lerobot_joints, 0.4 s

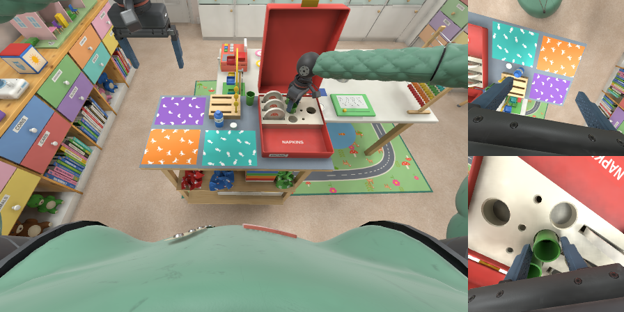R joints 86 50 -110 102 82 -68 10, 755 -281 827, 0 0 -100, -70 71 0, 51. L joints 92 55 -78 130 -81 100 -105, 579 202 1162, 0 0 -100, 0 100 0, 110. Torso joints 714. Base. Head 0 60. Camera 130 0 1455, 49 0 -87, 0 -100 0
{"right_j1.pos": 86.5, "right_j2.pos": 50.0, "right_j3.pos": -109.7, "right_j4.pos": 102.3, "right_j5.pos": 82.2, "right_j6.pos": -68.3, "right_j7.pos": 9.7, "right_grip.pos": 46, "left_j1.pos": 92.0, "left_j2.pos": 55.5, "left_j3.pos": -77.7, "left_j4.pos": 129.8, "left_j5.pos": -80.7, "left_j6.pos": 99.8, "left_j7.pos": -104.8, "left_grip.pos": 100, "t1.pos": 714.2, "forward.pos": 0.0, "left.pos": 0.0, "turn_left.pos": 0.0, "pan.pos": 0.0, "tilt.pos": 60.2}

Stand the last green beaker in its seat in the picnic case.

{"right_j1.pos": 88.8, "right_j2.pos": 51.2, "right_j3.pos": -107.8, "right_j4.pos": 104.2, "right_j5.pos": 84.1, "right_j6.pos": -71.7, "right_j7.pos": 9.5, "right_grip.pos": 46, "left_j1.pos": 92.0, "left_j2.pos": 55.5, "left_j3.pos": -77.7, "left_j4.pos": 129.8, "left_j5.pos": -80.7, "left_j6.pos": 99.8, "left_j7.pos": -104.8, "left_grip.pos": 100, "t1.pos": 714.2, "forward.pos": 0.1, "left.pos": 0.0, "turn_left.pos": 0.0, "pan.pos": 0.0, "tilt.pos": 60.2}
